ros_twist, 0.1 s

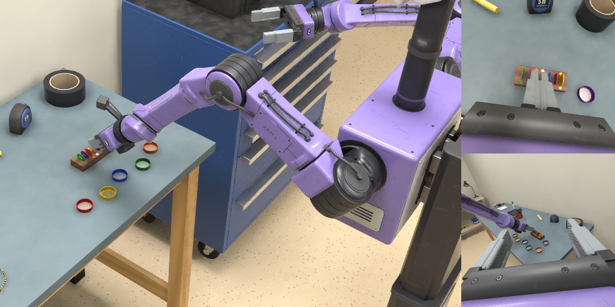R 502 -162 322, 66 75 -7, 75 -66 0, 94. L 721 219 74, 74 -2 -67, -3 -100 0, 3. Camera -290 1329 1305, 38 -67 -64, -83 -55 9

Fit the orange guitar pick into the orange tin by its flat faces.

right_twist: {linear: {x: 0.000, y: 0.000, z: 0.000}, angular: {x: 0.00, y: 0.00, z: 0.00}}
right_gripper: {position: 0.094}
left_twist: {linear: {x: 0.061, y: 0.001, z: -0.036}, angular: {x: 0.00, y: 0.00, z: 0.00}}
left_gripper: {position: 0.007}
